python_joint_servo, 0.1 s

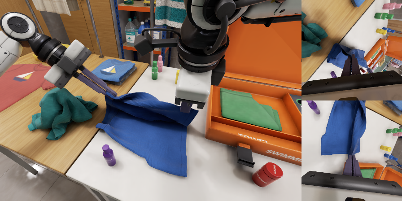R joints 125 31 -98 118 -77 91 15, 403 -122 923, 29 -13 -95, 89 -34 31, 2. L joints 71 36 -49 82 107 -92 -106, 504 87 895, -11 -69 -72, 51 -66 55, 3. Torso joints 202. Base. Head -5 42. Camera 153 -7 1178, 74 -7 -67, -9 -100 0
right.servo_j([2.173, 0.544, -1.711, 2.062, -1.338, 1.597, 0.269])
right.gripper.move(0.002)
left.servo_j([1.243, 0.623, -0.852, 1.439, 1.867, -1.604, -1.843])
left.gripper.move(0.003)
torso.move(0.202)
base.move(0.000, 0.000, 0.000)
head.move(-0.088, 0.734)

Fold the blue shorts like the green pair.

right.servo_j([2.172, 0.522, -1.718, 2.128, -1.365, 1.580, 0.352])
right.gripper.move(0.000)
left.servo_j([1.234, 0.633, -0.855, 1.481, 1.842, -1.620, -1.952])
left.gripper.move(0.000)
